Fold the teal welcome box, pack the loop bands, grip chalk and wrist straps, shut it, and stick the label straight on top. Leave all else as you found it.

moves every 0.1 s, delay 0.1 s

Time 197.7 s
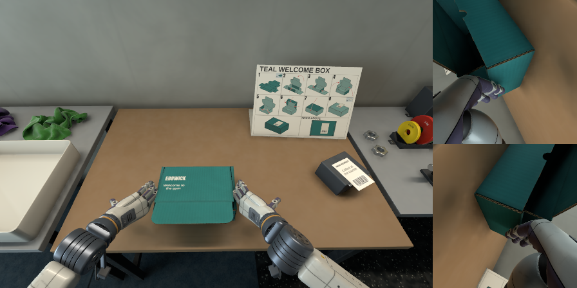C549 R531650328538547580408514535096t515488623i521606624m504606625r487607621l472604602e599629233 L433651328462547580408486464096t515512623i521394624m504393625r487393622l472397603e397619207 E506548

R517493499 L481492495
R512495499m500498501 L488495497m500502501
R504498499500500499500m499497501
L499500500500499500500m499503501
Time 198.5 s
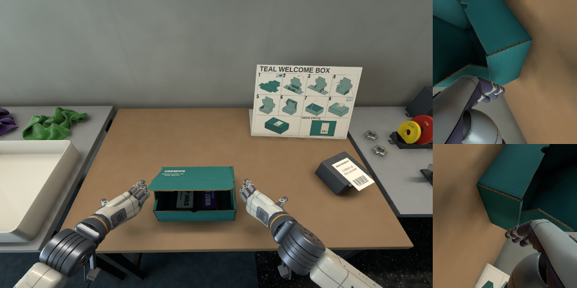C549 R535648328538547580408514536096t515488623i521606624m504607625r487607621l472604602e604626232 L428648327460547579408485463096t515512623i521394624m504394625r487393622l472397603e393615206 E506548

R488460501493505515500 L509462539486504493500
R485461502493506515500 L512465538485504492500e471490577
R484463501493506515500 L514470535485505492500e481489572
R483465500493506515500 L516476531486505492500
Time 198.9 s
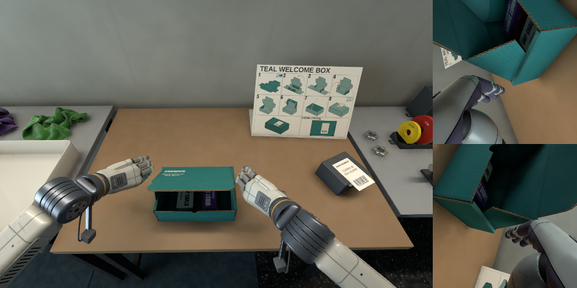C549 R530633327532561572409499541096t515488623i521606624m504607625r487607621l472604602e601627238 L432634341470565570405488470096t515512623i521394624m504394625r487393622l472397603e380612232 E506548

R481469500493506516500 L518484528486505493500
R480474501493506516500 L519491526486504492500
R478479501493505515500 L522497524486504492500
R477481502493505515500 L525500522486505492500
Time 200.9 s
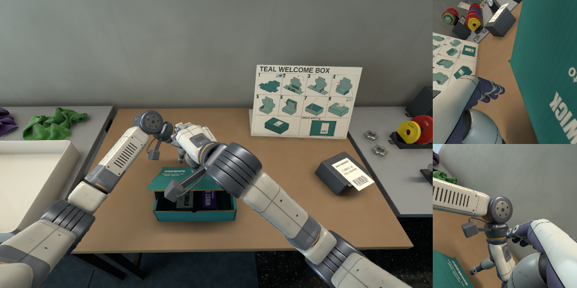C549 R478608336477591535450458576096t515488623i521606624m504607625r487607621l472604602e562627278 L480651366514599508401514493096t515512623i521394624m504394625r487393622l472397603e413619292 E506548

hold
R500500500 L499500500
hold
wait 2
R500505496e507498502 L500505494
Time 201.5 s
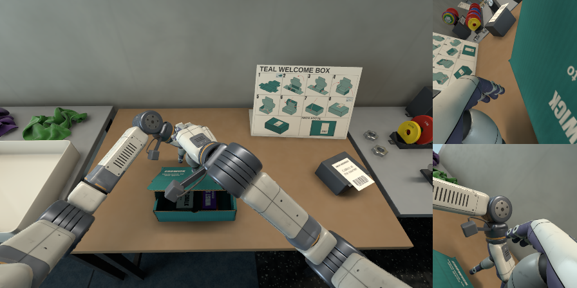C549 R478608336477591535450458576096t515488623i521606624m504607625r487607621l472604602e562627278 L480651366514599508401514493096t515512623i521394624m504394625r487393622l472397603e413619292 E506548

R500510491e515497501 L500510489
R501518485e516502493 L501514486
R501524481e512509482 L501512488
R500535477e512515471 L500509492
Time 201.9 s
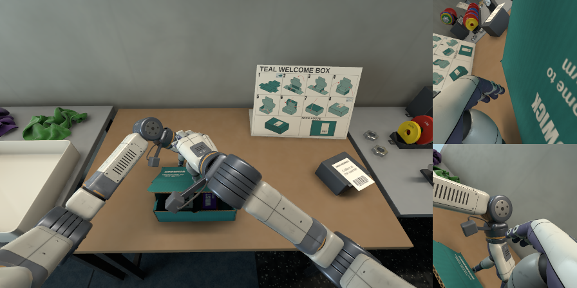C549 R478613332477591536450458576096t515488623i521606624m504607625r487607621l472604602e567627277 L480655362514599508401514493096t515512623i521394624m504394625r487393622l472397603e412621289 E506548

R500544477499500500500e514516465 L499503497
R500554480t501499500e513517458 Lt501500500
R500559484498500499500e510515457
R500550490t501499500e508510467
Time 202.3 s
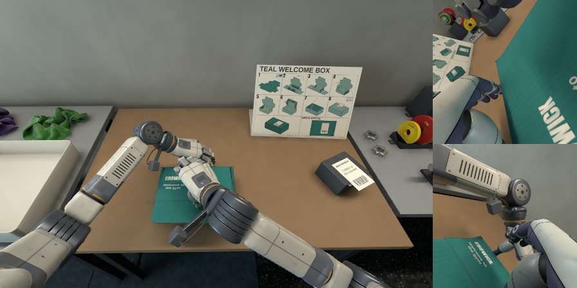C549 R478628324477591535450458576096t515488623i521606624m504607625r487607621l472604602e572633264 L480656360513599508401514493096t514512623i521394624m504394625r487393622l472397603e412622287 E506548

R500536495e506505480
R500524500
R500518503499500499500 Lt501501500
R500516504496501497500t501499500 Lt501500500
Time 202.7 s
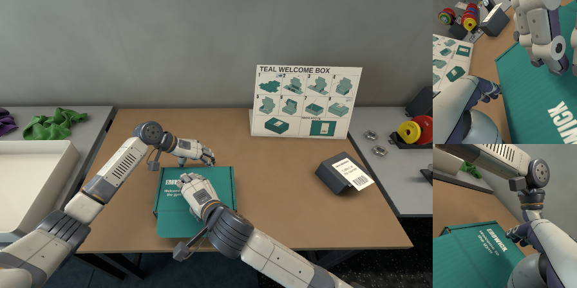C549 R478644321478592533450460577096t515487623i521606624m504607625r487607621l472604602e574636255 L480656361513599508401514493096t515512623i521394624m504394625r487393622l472397603e412622287 E506548

R499515502494501496500 L500501501
R499513493492500495500t498503501 Lt500499500
R500510483492500494500t498505502
R500507475496500497500t497506502
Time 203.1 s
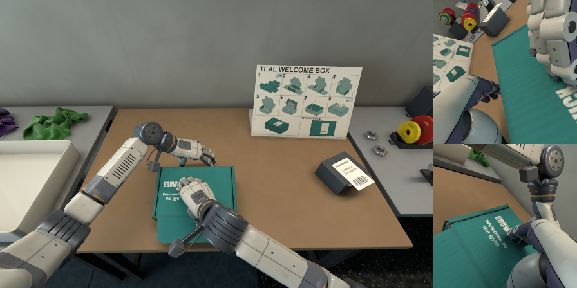C549 R478647320483595525448470580096t517483621i521606624m504607625r487607621l472604602e571636257 L480656360514599508401514493096t516512623i521394624m504394625r487393622l472397603e412622287 E506548

R500506472500500500500t499503501m501497501
R501502480
R501500491502500501500
Rt501499500
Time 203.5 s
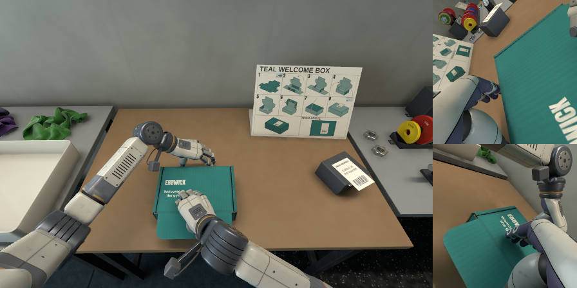C549 R478649310486597522448474581096t514490624i521606624m504606625r487607621l472604602e571637251 L480656360514599508401514493096t515512623i521394624m504394625r487393622l472397603e412622287 E506548

hold
Rt501498499
hold
Rt502498499
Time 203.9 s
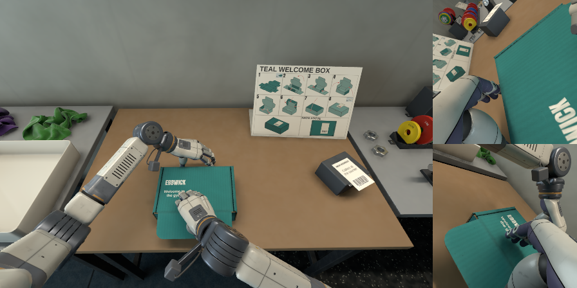C549 R478649310485596523448473581096t514490623i521606624m504606625r487607621l472604602e571637250 L480656360514599508401514493096t515512623i521394624m504394625r487393622l472397603e412622287 E506548

Rt502497500 L501500500
hold
hold
hold
hold
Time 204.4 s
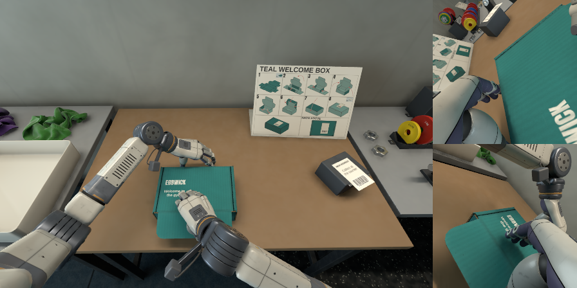C549 R478649310485596523448473581096t515488623i521606624m504606625r487607621l472604602e571637250 L480656360514599508401514493096t515512623i521394624m504394625r487393622l472397603e412622287 E506548

Rt501499499
hold
Rt499502500
Rt499503501
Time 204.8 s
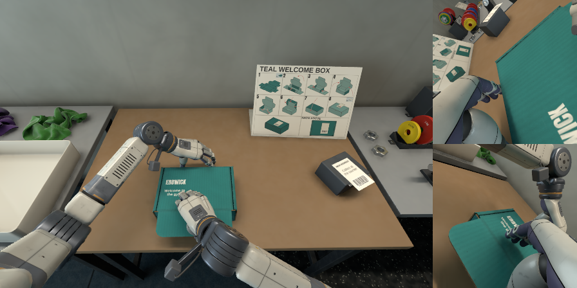C549 R478649310485596523448473581096t517486622i521606624m504606625r487607621l472604602e571637250 L480656360514599508401514493096t515512623i521394624m504394625r487393622l472397603e412622287 E506548

Rt498504501 Lt501501500
Rt498506501
hold
hold
hold
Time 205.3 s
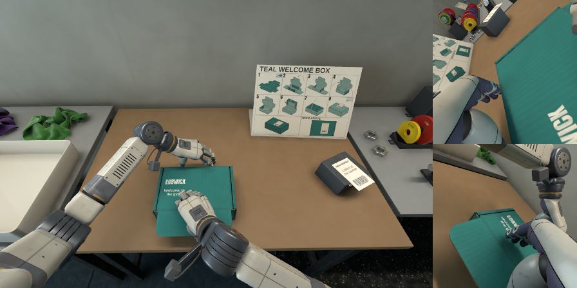C549 R478649310485596523448473581096t516489622i521606624m504606625r487607621l472604602e571637250 L480656360514599508401514493096t514512623i521394624m504394625r487393622l472397603e412622287 E506548

hold
Rt498502501 Lt502500499
Rt497502501
Lt503501499
Lt499501500i500499500
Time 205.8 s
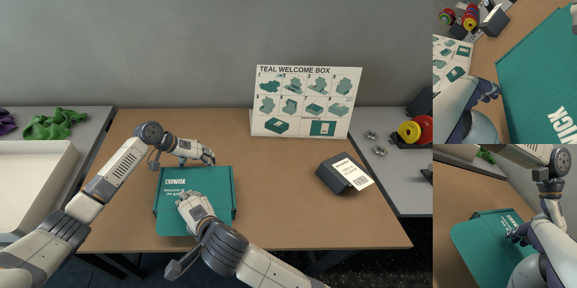C549 R478649310485596523448473581096t516489623i521606624m504606625r487607621l472604602e571637250 L480656360514599508401514493096t516512622i521395624m504394625r487393622l472397603e412622287 E506548

R500500501 Lt498501500
hold
Lt501500500
Lt504500501
Lt505500500
Lt503500500
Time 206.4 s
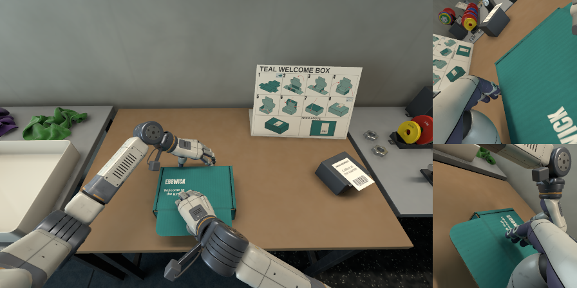C549 R478649310485596523448473581096t515489623i521606624m504606625r487607621l472604602e571637250 L480656360514599508401514493096t515513623i521395624m504394625r487393622l472397603e412622287 E506548

Li501498499
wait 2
Lt502500500i501496499
Lt502499500
Li501496498
Lt502498500
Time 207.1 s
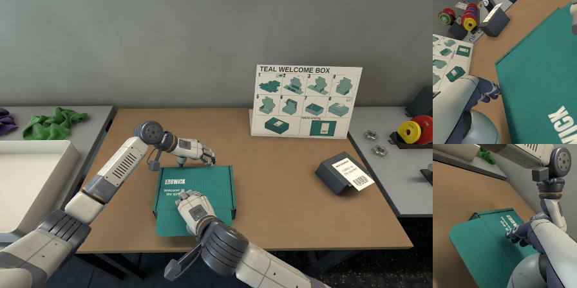C549 R478649310485596523448473581096t515489623i521606624m504606625r487607621l472604602e571637250 L480656360514599508401514493096t516512623i521394624m504394625r487393622l472397603e412622287 E506548

Lt503499500
Lt503498501
Lt504499500i500500501
Lt503498500
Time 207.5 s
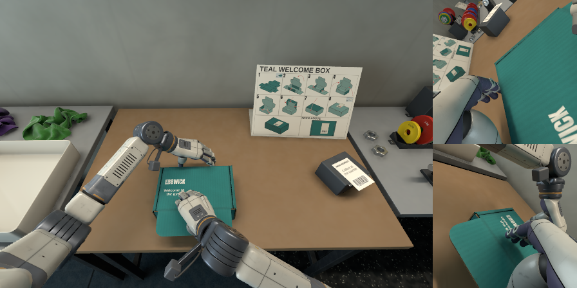C549 R478649310485596523448473581096t515489623i521606624m504606625r487607621l472604602e571637250 L480656360513599508401514493096t516509623i521393623m504394625r487393622l472397603e412622287 E506548

hold
Lt502500500
Li500502500
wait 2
Li501501501
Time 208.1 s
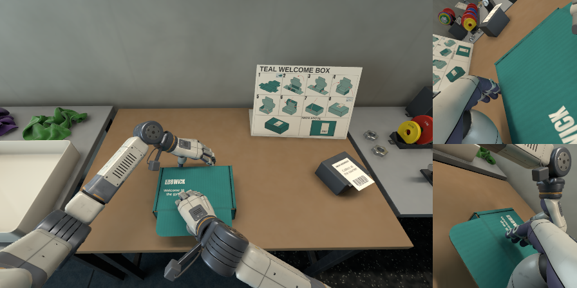C549 R478649310485596523448473581096t515489623i521606624m504606625r487607621l472604602e571637250 L480656360514599508401514493096t516508623i521395624m504394625r487393622l472397603e412622287 E506548

Li501504502
Li501504501
Li500504501
Li500502500
Li500503501
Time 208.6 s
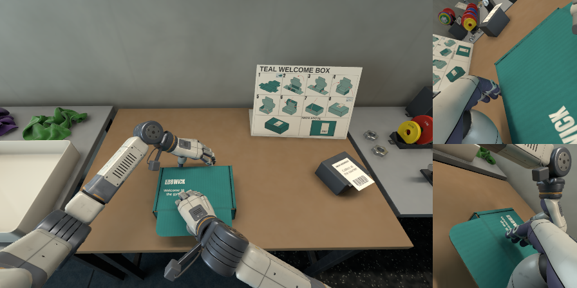C549 R478649310485596523448473581096t515489623i521606624m504606625r487607621l472604602e571637250 L480656361514599508401514493096t516508623i521399625m504394625r487393622l472397603e412622287 E506548

Li500504501
hold
Li500504501
Li500502501
Li500502501
hold
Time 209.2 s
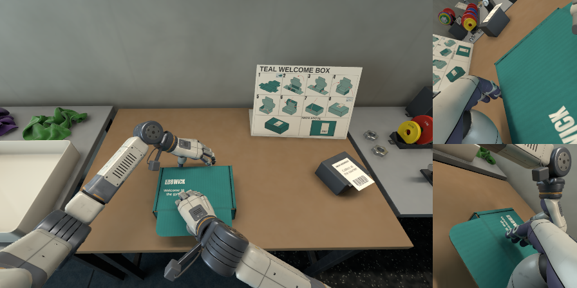C549 R478649310485596523448473581096t515489623i521606624m504606625r487607621l472604602e571637250 L480656361514599508401514493095t516508623i521403626m504394625r487393622l472397603e412622287 E506548

hold
Li501500500
Rt499504500 Li501499499
hold
Li500498499
Rt498504501 Li500500501
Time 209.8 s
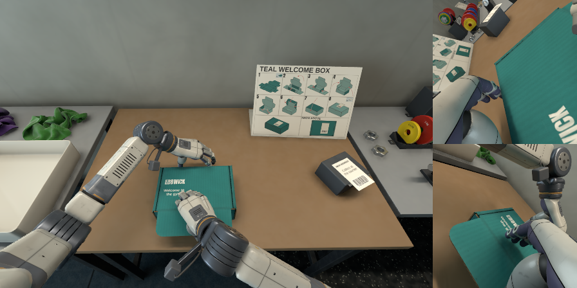C549 R478649310485596523448473581096t516489623i521606624m504606625r487607621l472604602e571637250 L480656361514599508401514493094t517508623i521404626m504394625r487393622l472397603e412622287 E506548

Li500501501
Li501500500
hold
Li500497499
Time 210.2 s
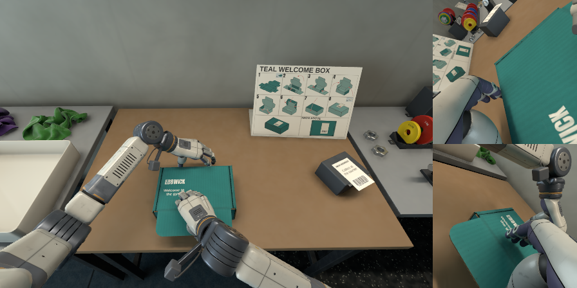C549 R478649310485596523448473581096t515489622i521606624m504606625r487607621l472604602e571637250 L480656361514599508401514493095t517508623i521403627m504394625r487393622l472397603e412622287 E506548

Li500497499
Rt498504501
hold
Li500501500
Rt499504501
Rt499503500 Li500502501
Li500502501
hold
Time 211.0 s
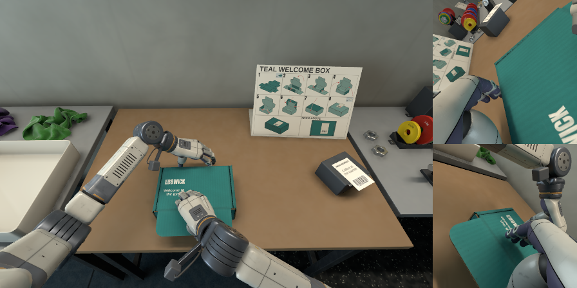C549 R478649310485596523448473581096t515489623i521606624m504606625r487607621l472604602e571637250 L480656361513599508401514493095t517508623i520402626m504394625r487393622l472397603e412622287 E506548

Li501500500
hold
Rt498503501 Li501499499
Li501499499
Li500499500
Li500501501
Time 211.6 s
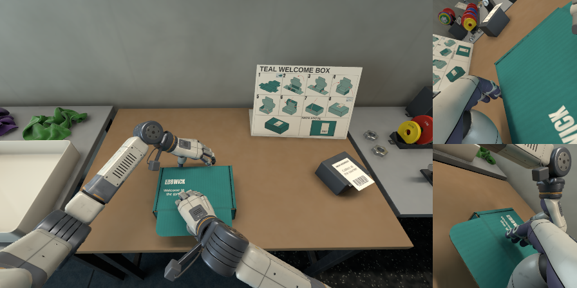C549 R478649310485596523448473581096t515489622i521606624m504606625r487607621l472604602e571637250 L480656361514599508401514493095t517508623i521403626m504394625r487393622l472397603e412622287 E506548

Li500502501
Li500501500
Li500499499
hold
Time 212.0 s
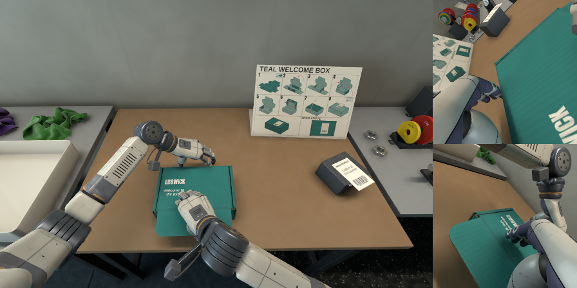C549 R478649310485596523448473581096t515489623i521606624m504606625r487607621l472604602e571637250 L480656361514599508401514493095t517508623i521403626m504394625r487393622l472397603e412622287 E506548

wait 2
Li501500500
Li501501501
Rt498503500
Li500502501
Rt498504501
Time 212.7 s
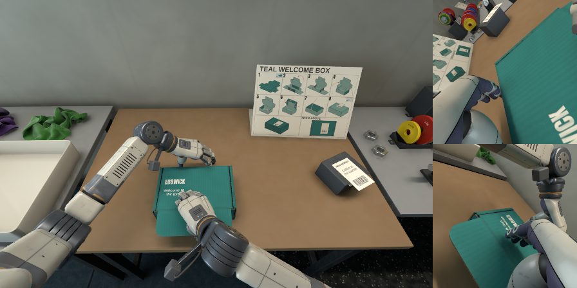C549 R478649310485596523448473581096t515489623i521606624m504606625r487607621l472604602e571637250 L480656361514599508401514493095t517508623i521402626m504394625r487393622l472397603e412622287 E506548

Rt498503501
hold
Li501500500
Rt498504500 Li500499500
Li500499499
Li500499499
Li501498499
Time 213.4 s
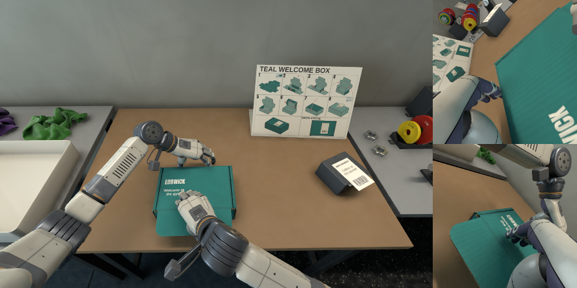C549 R478649310485596523448473581096t515490622i521606624m504606625r487607621l472604602e571637250 L480656361514599508401514493095t517508623i521403626m504394625r487393622l472397603e412622287 E506548

Li501500501
hold
Li500501500
R500500502502499502500 Li500500499
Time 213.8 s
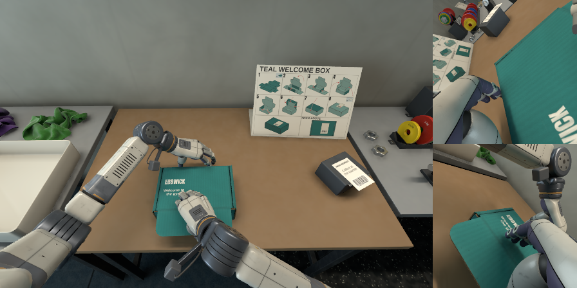C549 R478649310485596523448473581096t515490622i521606624m504606625r487607621l472604602e571637250 L480656361514599508401514493096t517508623i521401626m504394625r487393622l472397603e412622287 E506548

R500500503505498504500 Li500497499
R501499504509498505500e515498495 Li501493498
R501498505511498506500e516498492 Li501492497
R502497507512499508500 Li501491497
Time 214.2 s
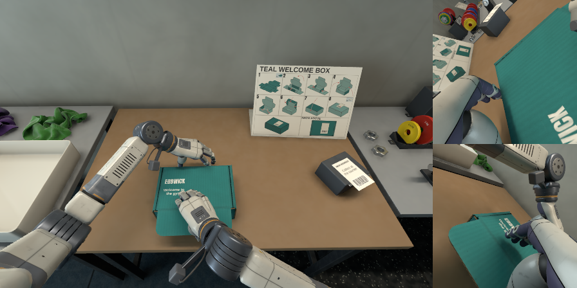C549 R478649310480593529448464578096t517488622i521606624m504606626r487607621l472604602e574637249 L480656361514599508401514493095t516508623i520403627m504394625r487393622l472397603e412622288 E506548

R503496509513499509500 Li502490496
R503493511512500508500t494505501 Li502489496
R502490513511500506500 Li503489496
R501488517508500505500t490508502 Li503489496
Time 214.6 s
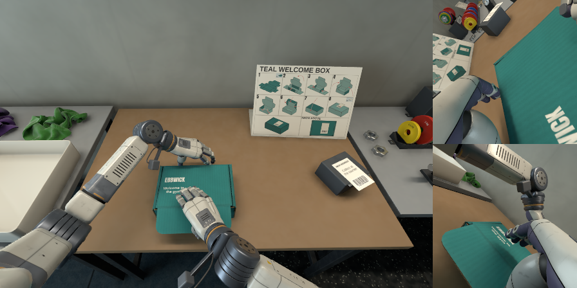C549 R479647312471587541452450572096t520485621i521606624m504606626r487607621l472604602e579637243 L480656361513599508401514493095t513507623i519400626m504394625r487393622l472397603e412621288 E506548

R501486520506499503500t489510502 Li504489496
R500486521t489510502 L502501496i505489496
R500487520
R500490519500500499500
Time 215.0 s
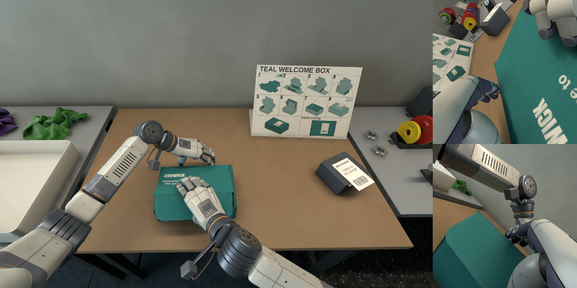C549 R479642319468582547454443568096t513489622i521606624m504606626r487607621l472604602e579636245 L480656361513599508401514493096t516507623i521391623m504394625r487393622l472397603e412621288 E506548

R499493519498500498500 Li503497499
R498498519495500496500t498503500 Li502499500
R497502519493499495500t499503500 Li502500500
R498502514494499496500t500502500e497492525 Li501501501
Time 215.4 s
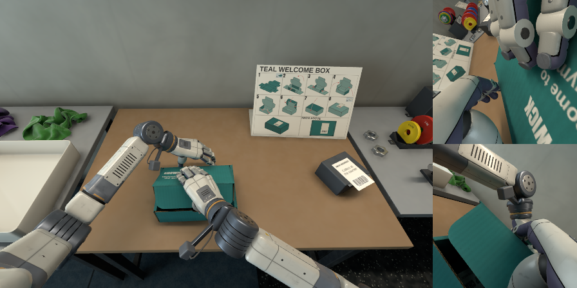C549 R478640325470585544453447570096t511491622i521606624m504606626r487607621l472604602e577635254 L480656361513599508401514493096t517507623i522389622m504394625r487393622l472397603e412622288 E506548

Rt501501500e499495515 Li501502501
R499500502 Li501502501
Rt501501500 Li501502501
Li501503501
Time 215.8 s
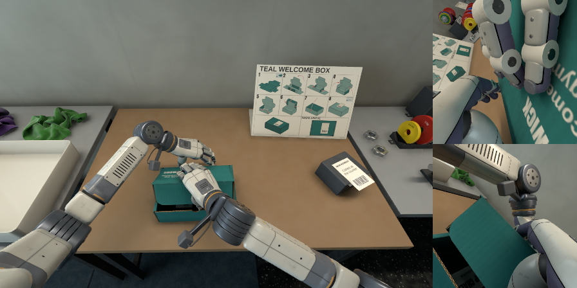C549 R478640329473588539451452573096t514491622i521606624m504606626r487607621l472604602e577633260 L480656361514599508401514493096t517508623i522391623m504394625r487393622l472397603e412622287 E506548

Li500503501
Lt501500500i500503501
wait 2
Li500502500
Rt500501501
hold
Rt501501501 Lt501500500i500502501
Li500503501
Li500505502
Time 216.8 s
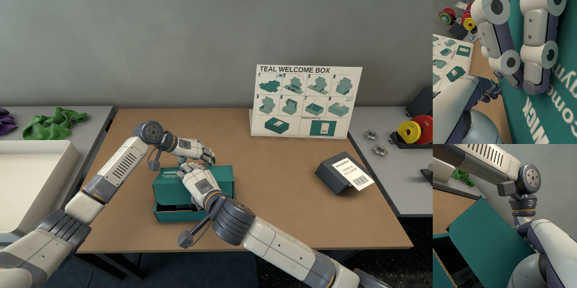C549 R478640329473588539451452573096t515489622i521606624m504606626r487607621l472604602e577633260 L480656361514599508401514493096t517508623i521396624m504394625r487393622l472397603e412622287 E506548

Lt501500500i500506502
Li500506502
Rt500503500
Li501502500
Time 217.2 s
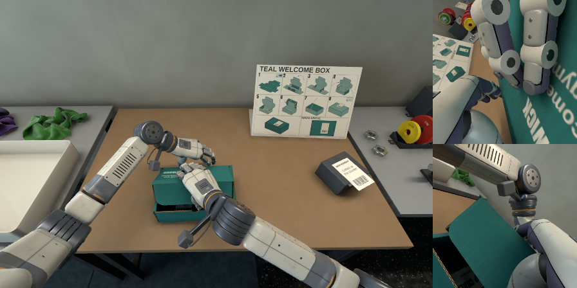C549 R478640329473588539451452573096t515489622i521606624m504606626r487607621l472604602e577633260 L480656361514599508401514493095t517508623i520402626m504394625r487393622l472397603e412622287 E506548

Lt501500500
Li501499500
Li501500500
hold
Li501500500
hold
hold
Li500499500
hold
hold
Li500499499
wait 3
